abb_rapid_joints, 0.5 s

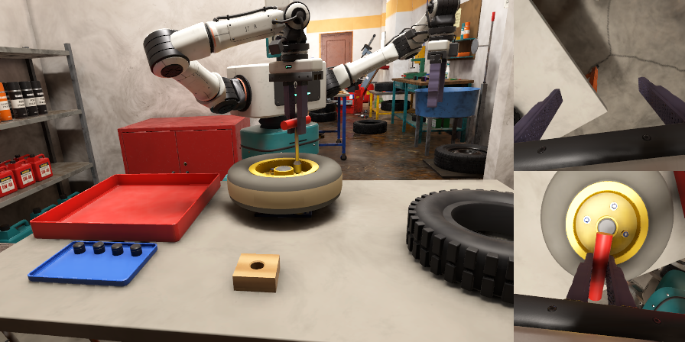R joints 124 51 -94 117 119 -100 -33, 353 -205 1048, 0 0 -100, -98 -18 0, 21. L joints 121 44 -97 88 -68 105 -114, 470 250 1077, 0 0 -100, -34 94 0, 128. Torso joints 303. Base. Camera 973 -776 1197, -78 55 -29, 59 80 -6
T_ROB_R: MoveAbsJ [123.6,51.1,-93.6,116.9,119.3,-100.3,-32.7], vmax, fine, tool0;
T_ROB_R: g_MoveTo 20.8;
T_ROB_L: MoveAbsJ [121.4,43.7,-97.3,87.5,-67.9,105.3,-114.5], vmax, fine, tool0;
T_ROB_L: g_MoveTo 128.0;
Set_torso [303.2];
Set_base [0.0,0.0,0.0];

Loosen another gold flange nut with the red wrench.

T_ROB_R: MoveAbsJ [115.2,51.1,-83.7,117.0,116.7,-105.0,-97.6], vmax, fine, tool0;
T_ROB_R: g_MoveTo 0.0;
Set_base [0.1,-0.1,0.0];
